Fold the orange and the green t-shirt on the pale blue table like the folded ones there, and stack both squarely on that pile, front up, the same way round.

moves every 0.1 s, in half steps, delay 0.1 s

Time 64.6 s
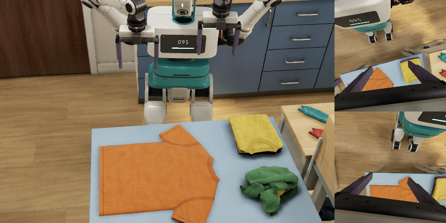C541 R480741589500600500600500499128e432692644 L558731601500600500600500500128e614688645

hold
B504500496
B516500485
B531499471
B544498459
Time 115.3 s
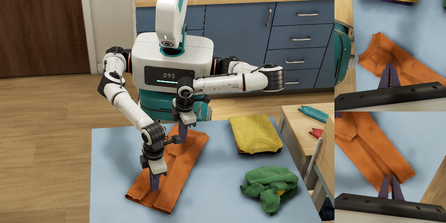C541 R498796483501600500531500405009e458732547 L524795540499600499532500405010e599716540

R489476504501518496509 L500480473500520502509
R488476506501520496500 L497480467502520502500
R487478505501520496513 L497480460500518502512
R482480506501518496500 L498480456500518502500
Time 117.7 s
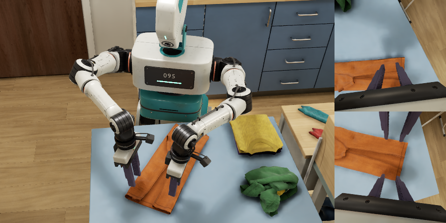C541 R480791487512599495466500406040e432723553 L515791476491600504466501406040e572732529

R497524495500514498500 L486524470500512502500
R498526491 L489526477500508502500
R499528487500502500503 L488528483498504502503
R499528485 L491528488
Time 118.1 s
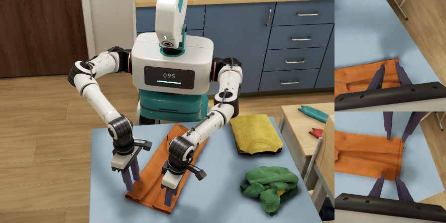C541 R479797485513599495458501409040e431725553 L512797470490599505458500409040e561738529

R499526485 L494526492
R500520492 L497520495
R500516498 L498516498
R500512500498500500497 L500512500500498500497
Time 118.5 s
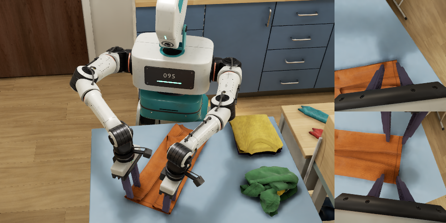C541 R479802483513599495458501409043e433729551 L511802468490599504458499409043e558741529

R500510500 L500510500
R500506500500500500496 L500508500
R500506500500500500490 L500506500500500500496
R500504500500500500503
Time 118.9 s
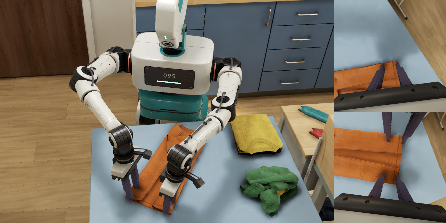C541 R479804483513599494458500409032e432729551 L511804468490599504459500409039e559742528

L498502500500500500503
hold
hold
hold
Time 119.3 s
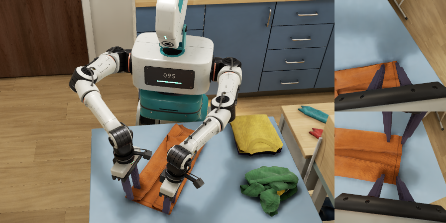C541 R479804483513599494458500409042e432729551 L511804468490599504459500409039e558743528

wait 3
L500502500
R502502500500500500496 L500502500500500500496
L502502502
R502502502500500500492 L501502504500500500492
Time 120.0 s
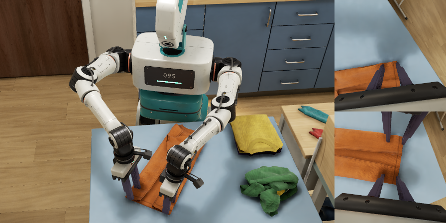C541 R480804483513599494458500409042e432729551 L511804468490599504459500409042e558743528

R501502504 L502502502
R501502504500500500490 L503502503500500500496
R501502504500500500496 L503502505
R503502505502500500494 L503502505502500500496
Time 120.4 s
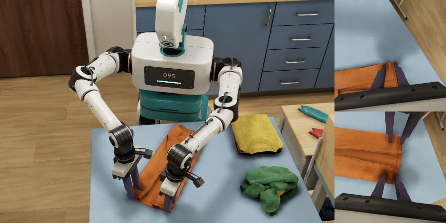C541 R480804484513599494458500409030e432729551 L511804469490599504459499409030e561742528

L503502505
R502502502500500500496 L503502505500500500496
R503502505
R503502505500500500496 L501502504500500500496
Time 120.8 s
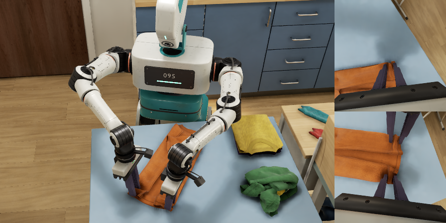C541 R480804485513599494458500409022e431729551 L511804470490599504459499409022e563742527

R501502504 L501502504
R501502504500500500495 L502502502500500500496
R501502504 L502502502
R501502504500500500493 L503502505500500500493
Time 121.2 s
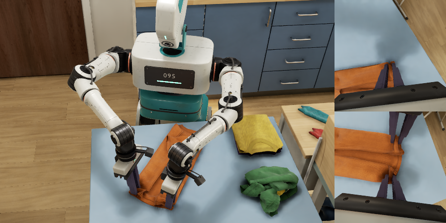C541 R481804486513599494458500409014e431728552 L512804471490599504459499409014e565742527

R503502505500500500493 L505502507500500500493
R503504507 L505502507
hold
L500502502
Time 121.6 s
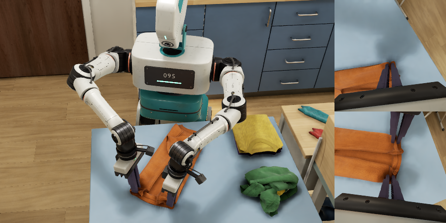C541 R481804487513599494458500409008e430728552 L513804472490599503459499409008e568741527

R500504502502500500500 Le496494501
hold
hold
hold
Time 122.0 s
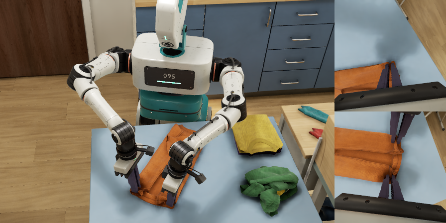C541 R481804487513599494458500409008e430728552 L512804473490599503459499409008e568740527

R502490502500500502500 L502488502
R503478505498500502500 L501476504498500502500
R503472505496500501500e500474508 L501470504495500503500
R502470502495500503500 L502470502496500501500
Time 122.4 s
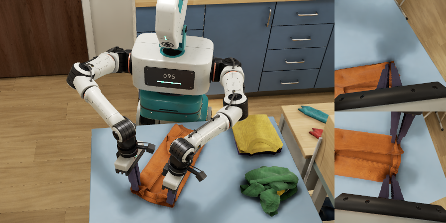C541 R482801488512599493458498409008e430726553 L513801473489599502459498409008e569739527

R502470502 L502470502496500501500
R502472502498500502500 L502474502
R502484502 L502482502498500502500
hold
